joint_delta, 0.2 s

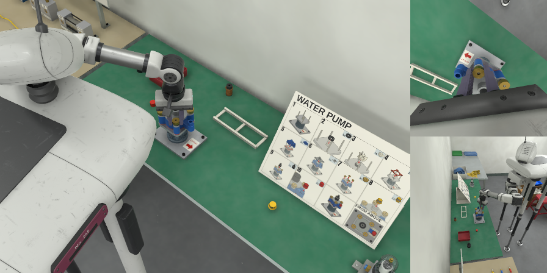R joints -66 107 92 135 79 77 -98, 581 -6 144, 0 1 -100, -52 86 1, 23. Torso joints 661. Base. Camera -206 -543 1250, 55 30 -78, 47 -88 -1

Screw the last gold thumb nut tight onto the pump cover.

R500476491498508523802495 B500500500
